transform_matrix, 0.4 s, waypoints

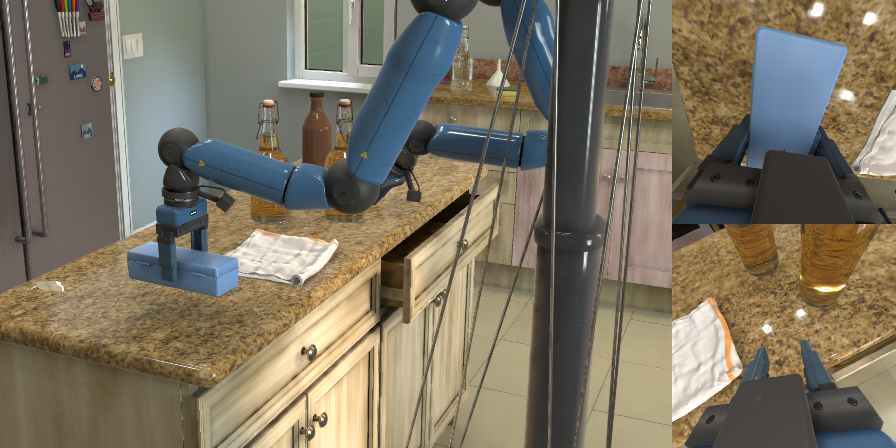R 365 -255 1011, 62 -25 -74, -38 -92 0, 46. L 544 260 999, 0 0 -100, -13 -99 0, 82. Base. Camera -286 1694 1579, 33 -90 -29, -94 -35 0
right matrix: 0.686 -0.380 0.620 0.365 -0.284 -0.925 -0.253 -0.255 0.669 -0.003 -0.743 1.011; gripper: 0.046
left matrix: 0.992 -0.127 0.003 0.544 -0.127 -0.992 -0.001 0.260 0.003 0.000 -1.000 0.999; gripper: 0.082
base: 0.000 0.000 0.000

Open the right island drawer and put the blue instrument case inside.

right matrix: 0.686 -0.380 0.620 0.365 -0.285 -0.925 -0.252 -0.256 0.669 -0.004 -0.743 1.011
left matrix: 0.999 -0.048 -0.001 0.465 -0.048 -0.999 -0.002 0.135 -0.001 0.002 -1.000 1.002; gripper: 0.072
